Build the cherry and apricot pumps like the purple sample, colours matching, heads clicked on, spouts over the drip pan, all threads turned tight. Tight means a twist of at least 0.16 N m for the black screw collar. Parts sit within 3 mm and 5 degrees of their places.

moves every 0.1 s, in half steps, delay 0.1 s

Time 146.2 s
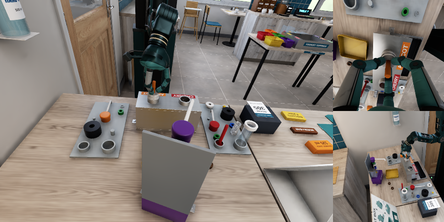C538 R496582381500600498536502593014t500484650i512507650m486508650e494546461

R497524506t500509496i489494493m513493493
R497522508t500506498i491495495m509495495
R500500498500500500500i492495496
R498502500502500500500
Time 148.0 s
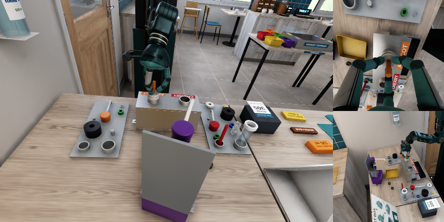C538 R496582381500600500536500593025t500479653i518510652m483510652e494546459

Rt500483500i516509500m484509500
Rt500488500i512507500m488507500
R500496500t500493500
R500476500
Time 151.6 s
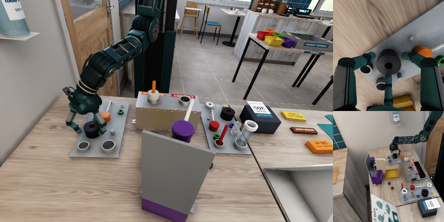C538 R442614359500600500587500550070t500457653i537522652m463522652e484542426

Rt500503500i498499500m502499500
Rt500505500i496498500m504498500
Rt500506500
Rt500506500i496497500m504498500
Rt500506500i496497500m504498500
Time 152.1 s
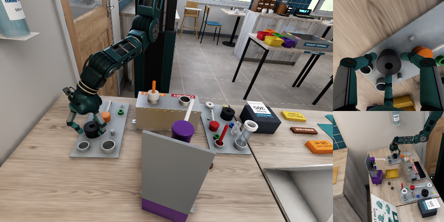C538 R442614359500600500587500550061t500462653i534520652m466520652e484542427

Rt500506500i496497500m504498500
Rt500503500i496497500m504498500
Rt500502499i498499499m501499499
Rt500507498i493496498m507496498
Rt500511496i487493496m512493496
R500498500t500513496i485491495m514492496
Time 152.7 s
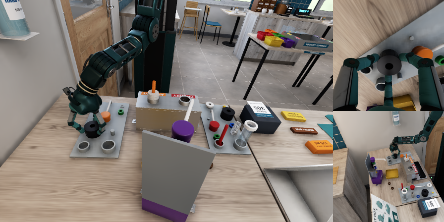C538 R442614359500600500587500550054t500467653i531518652m469518652e484542427

R500480500
R504456502
R517432506500498500500
R534418514500496500500
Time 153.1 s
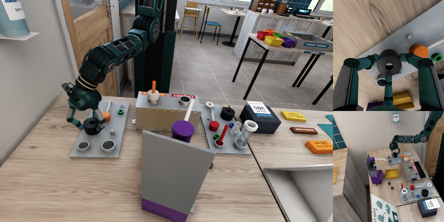C538 R442609359500600500587500550052t500467652i531518652m470518652e484542428

R549414521500492500500
R559418526500490500500
R565422527502488500500
R568426529502488498500
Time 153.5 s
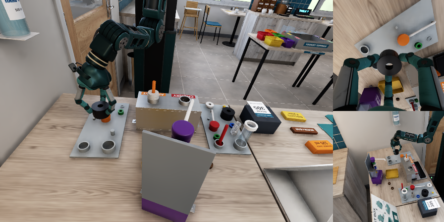C538 R453591364499600499584501555052t500467652i531518652m470518652e489544434

R572428528502486498500
R574430528502484500500
R576434530502482500500
R576436532500482498500
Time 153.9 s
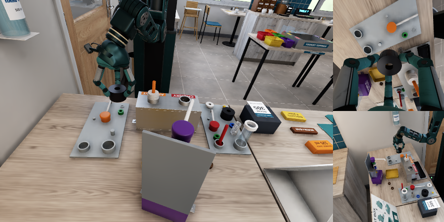C538 R467576370499600500577501563052t500467652i531518652m470518652e493546440

R578440534502478498500
R582442533502476500500
R582452533502474500500
R580464531502474498500
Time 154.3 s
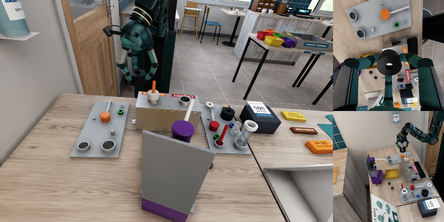C538 R484564376499600499567501575052t500467652i531518652m470518652e495546442

R565488525502478498500
R544510517502484498500
R521516508500492500500
hold
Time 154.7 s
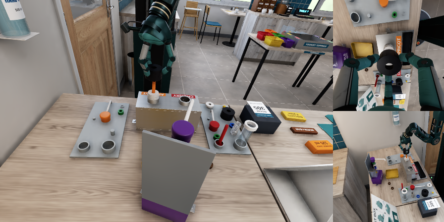C538 R496562381500600500555500583052t500467652i531518652m470518652e496546446

hold
R500500498500500498500
hold
hold
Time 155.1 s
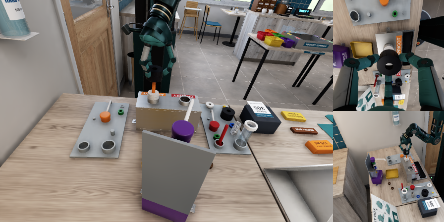C538 R496563381500600500555500584052t500467652i531518652m470518652e496546447

R500504500
R500508498
R500516498
R500522498
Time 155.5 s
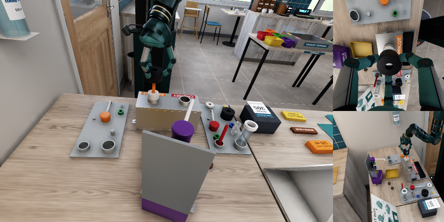C538 R496564381500600499555500584052t500467652i531518652m470518652e496546447

R500538500
R500552502
R500564502
R500568502
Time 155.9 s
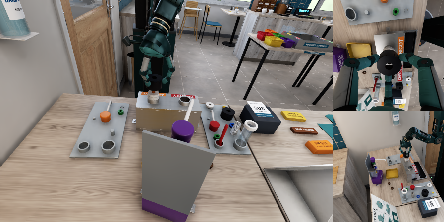C538 R496575381500600500555500584052t500467652i531518652m470518652e495546454

R500556500
R500536500500502500500
R498518500500516500500
R500508500500528500500
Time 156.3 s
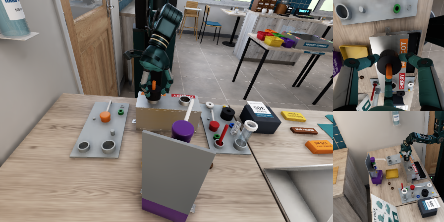C538 R496583381500600500556500583052t500467652i531518652m470518652e494546457

R500504500500522500500
hold
hold
R500502500t500509498i489494497m511494497
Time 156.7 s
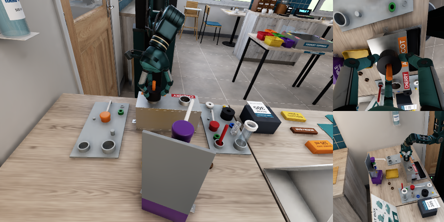C538 R496583381500600500566500575053t500467653i531518652m469518652e494546456

R500500500t500503499i496498499m504498499
Rt500499500i501500500m499500500
Rt500499500m499501500
R498500500t500498500i501501500m498501500
R498498498500498500500t500498500i502501500m498501500
R490498483500484502500t500493500i505503500m495503500
R486498467500472502500t500489500i509505500m490506500
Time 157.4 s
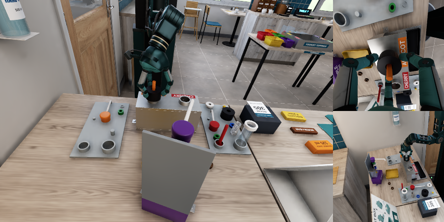C538 R496583381500600500565500576059t500464653i533519652m466519652e494546456

R507498457500478500500t500489500i509505500
R538500464i508505500m495503500
R558500496
R560500532
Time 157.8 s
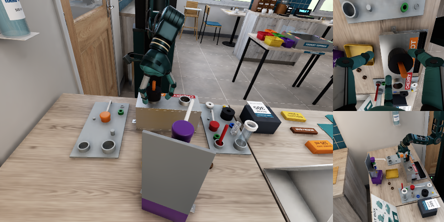C538 R498583374499600501554499584089t500452653i554531652m458524652e495546450

R541500558i488493500
R508502572i488493500
R471502566i494497500
R441502553
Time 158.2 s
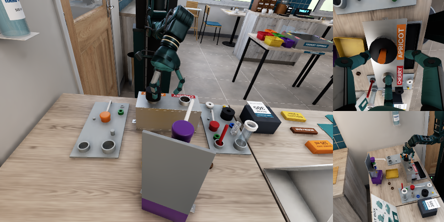C538 R505583385500600499554501584086t500445653i543525652m458524652e493546458

R423502533t500512499
R426500504t500517499
R446500464t500511499
R469502435t500501500
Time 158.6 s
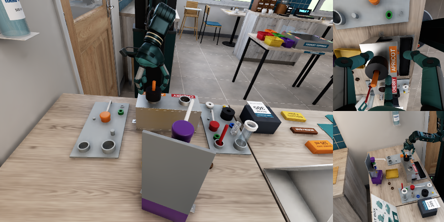C538 R490583388501600500555500584079t500453652i541524652m457525652e493545466

R497500418t500497501
R518502422m513492500
R545502449m515491500
R566500481m506496500
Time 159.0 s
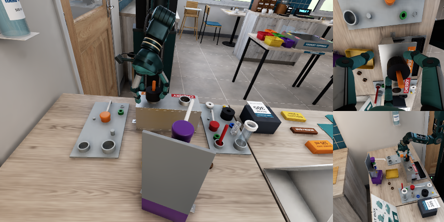C538 R491584374500600501555499584081t500452653i541524652m457525652e495546453

R573498520m501500500
R571498542m498501500
R545498557i485491500
R509502567i487493499
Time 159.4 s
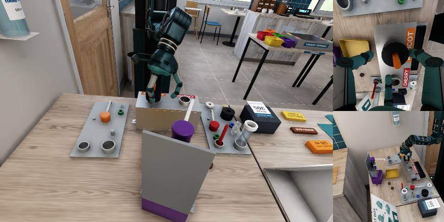C538 R504583379500600500554500584082t500452653i546527653m459523652e495546452

R469502564i496498500
R439502553i501501500
R423502533t500511499
R428502504t500516499
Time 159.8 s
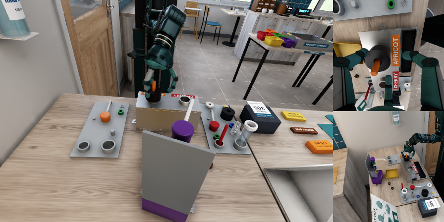C538 R497584388500600500554500584085t500442653i540523652m459524652e491545464

R446500464t500510499
R466502433t500501500
R495500418t500498500
R518500422t500497500m513492500
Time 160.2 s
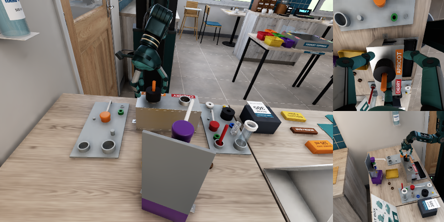C538 R489584382501600500554499584088t500454652i541524652m445532652e495546461

R545502449m516491500
R566500481m507496500
R572498518m501500500
R571498542m498501500
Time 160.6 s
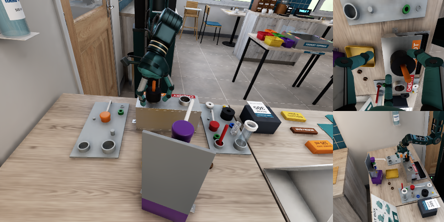C538 R497584373499600501554499584086t500452652i553531652m461523652e495546449

R545500559i485491500
R509502567i487493499m498501500
R469502564i496498500
R439500553t500502500i501501500
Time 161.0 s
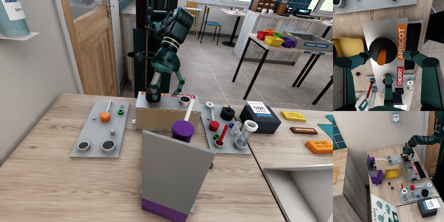C538 R505584384500600499554501584082t500445652i539523652m459524652e493546458

R423502533t500512500
R428502504t500516500
R446500464
R468500433t500501500
